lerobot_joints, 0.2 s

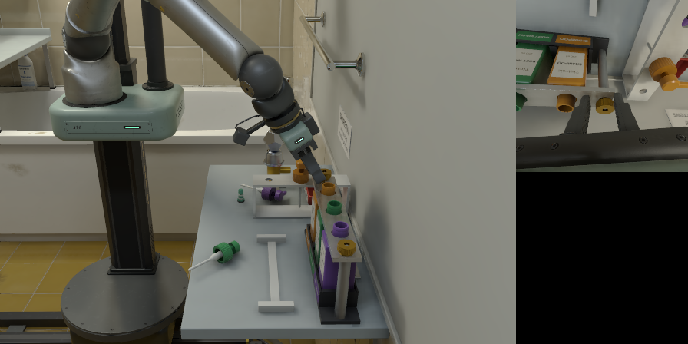R joints -28 53 28 80 5 35 -63, 457 542 151, -10 48 -87, -98 -20 0, 32. Torso joints 521. Camera 1324 417 572, -90 1 -44, 1 100 0
{"j1.pos": -27.5, "j2.pos": 53.4, "j3.pos": 28.4, "j4.pos": 79.6, "j5.pos": 4.6, "j6.pos": 34.7, "j7.pos": -62.7, "grip.pos": 29, "t1.pos": 520.8}

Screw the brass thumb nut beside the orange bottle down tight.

{"j1.pos": -29.6, "j2.pos": 54.7, "j3.pos": 27.6, "j4.pos": 76.4, "j5.pos": 4.2, "j6.pos": 35.9, "j7.pos": -61.3, "grip.pos": 29, "t1.pos": 520.7}
